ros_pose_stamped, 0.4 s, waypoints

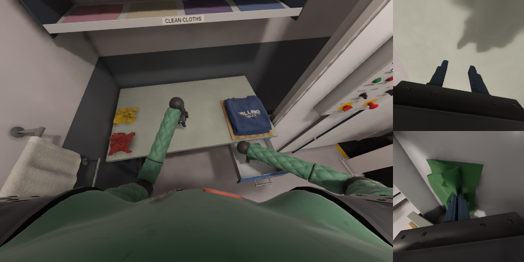R 532 -426 722, 24 -56 -79, -4 81 -59, 2. L 683 84 883, 8 -14 -99, 100 1 8, 45. Base. Head 0 58. Camera 129 -5 1664, 52 0 -85, 0 -100 0
right_pose: {position: {x: 0.5316, y: -0.4257, z: 0.7222}, orientation: {x: -0.057, y: 0.945, z: -0.304, w: 0.107}}
right_gripper: {position: 0.0025}
left_pose: {position: {x: 0.6831, y: 0.0837, z: 0.8828}, orientation: {x: 0.702, y: 0.708, z: -0.022, w: 0.076}}
left_gripper: {position: 0.0454}
base: {forward: 0.0000, left: 0.0000, turn_left: 0.000}
head: {pan: -0.002, tilt: 1.013}

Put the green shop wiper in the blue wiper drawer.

right_pose: {position: {x: 0.5316, y: -0.4197, z: 0.7202}, orientation: {x: -0.060, y: 0.934, z: -0.337, w: 0.108}}
right_gripper: {position: 0.0135}
left_pose: {position: {x: 0.6834, y: 0.0841, z: 0.8836}, orientation: {x: 0.702, y: 0.708, z: -0.025, w: 0.073}}
base: {forward: 0.0001, left: -0.0003, turn_left: 0.000}
head: {pan: -0.003, tilt: 1.010}
